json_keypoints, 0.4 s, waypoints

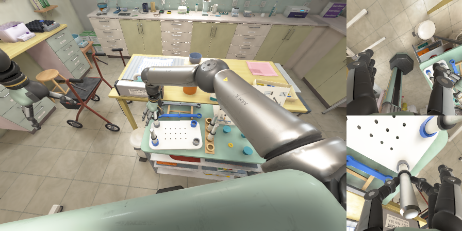R 604 29 132, -4 7 -100, -49 87 8, 21, tips 0 -18 144, 23 79 145, 0 20 146, -23 78 145. L 516 429 365, 0 0 -100, 65 -76 -1, 126, tips 0 76 145, 23 -74 147, 0 -74 147, -23 -74 147. Base. Camera 129 -9 765, 59 -10 -80, -16 -99 0
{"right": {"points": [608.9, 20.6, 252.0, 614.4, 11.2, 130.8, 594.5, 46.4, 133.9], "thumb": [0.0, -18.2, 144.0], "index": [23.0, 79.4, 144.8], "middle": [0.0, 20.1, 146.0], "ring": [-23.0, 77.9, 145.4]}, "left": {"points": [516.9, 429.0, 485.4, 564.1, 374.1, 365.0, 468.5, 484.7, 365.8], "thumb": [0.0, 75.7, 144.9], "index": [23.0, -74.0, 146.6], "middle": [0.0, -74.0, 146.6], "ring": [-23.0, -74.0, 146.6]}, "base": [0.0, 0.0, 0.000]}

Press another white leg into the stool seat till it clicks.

{"right": {"points": [609.4, 20.9, 303.7, 616.1, 8.3, 182.2, 592.7, 49.8, 186.0], "thumb": [0.0, -24.3, 144.0], "index": [23.0, 83.3, 142.9], "middle": [0.0, 25.3, 145.7], "ring": [-23.0, 81.9, 143.4]}, "left": {"points": [517.4, 429.0, 485.0, 564.5, 374.1, 364.5, 469.0, 484.6, 365.4]}, "base": [0.0, 0.1, 0.000]}
